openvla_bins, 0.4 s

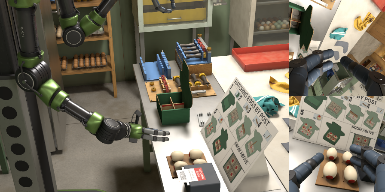R 76 151 1615, 98 13 14, 13 10 -99, 46, tips 0 -32 145, 12 31 147, -12 31 147. L 118 -402 1874, 66 71 25, 70 -70 15, 11, tips 0 15 145, 12 -14 147, -12 -14 147. Base. Camera 1051, -4 -87 -48

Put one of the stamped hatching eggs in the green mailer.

128 129 127 130 130 128 92 128 128 128 128 128 128 128 128 128 128 128 128 128 128 128 23 128 128 128 128 128 128 128 128 128 128 128 128
